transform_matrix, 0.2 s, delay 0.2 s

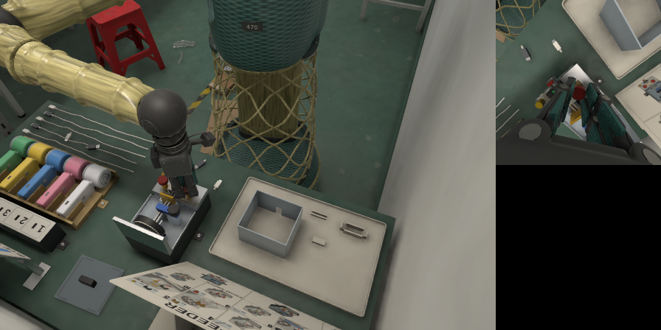R 708 -79 130, 0 0 -100, 95 30 0, 21. Base. Camera 1140 167 815, -59 -13 -79, -17 98 -4
matrix: -0.302 0.953 0.002 0.708 0.953 0.302 0.002 -0.079 0.001 0.002 -1.000 0.130; gripper: 0.021
base: 0.000 0.000 0.000

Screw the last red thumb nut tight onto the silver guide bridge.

matrix: 0.511 0.860 0.002 0.709 0.860 -0.511 0.000 -0.079 0.001 0.001 -1.000 0.130; gripper: 0.012
